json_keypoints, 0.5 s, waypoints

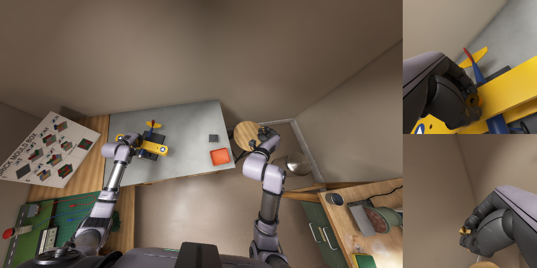R 483 -262 411, 83 8 -56, 22 -95 20, 1, tips 15 37 124, 21 52 125, 5 53 125, -11 45 120, -28 49 110. L 442 419 163, 0 1 -100, -100 7 0, 18, tips 15 -29 124, 22 -63 125, 5 -61 125, -12 -43 56, -28 -40 50. Base. Camera 216 5 984, 36 3 -93, 8 -100 0
{"right": {"points": [384.0, -270.8, 477.9, 481.1, -251.9, 409.1, 485.6, -271.5, 413.3], "thumb": [15.4, 36.8, 124.1], "index": [20.8, 51.8, 125.1], "middle": [5.0, 52.9, 124.9], "ring": [-10.6, 44.5, 120.2], "little": [-28.4, 48.9, 109.6]}, "left": {"points": [441.8, 417.9, 282.5, 422.8, 420.2, 162.5, 460.5, 417.6, 162.5], "thumb": [15.4, -29.0, 123.9], "index": [21.9, -63.0, 125.4], "middle": [5.0, -60.6, 125.1], "ring": [-11.8, -43.0, 55.8], "little": [-27.8, -40.3, 50.4]}, "base": [0.0, 0.0, 0.000]}

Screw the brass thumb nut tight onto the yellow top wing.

{"right": {"points": [384.0, -270.7, 477.9, 481.2, -252.2, 409.2, 485.7, -271.2, 413.3], "thumb": [18.4, 57.6, 116.2], "index": [19.9, 35.5, 117.2], "middle": [5.0, 46.4, 121.6], "ring": [-11.0, 44.3, 120.2], "little": [-28.4, 49.2, 109.6]}, "left": {"points": [441.6, 419.7, 282.7, 436.9, 430.9, 162.8, 446.1, 409.2, 162.7], "thumb": [16.9, -48.7, 118.1], "index": [20.9, -52.1, 122.3], "middle": [5.0, -52.5, 122.0], "ring": [-11.6, -42.2, 55.8], "little": [-27.3, -39.5, 51.2]}, "base": [-0.1, -0.3, 0.000]}
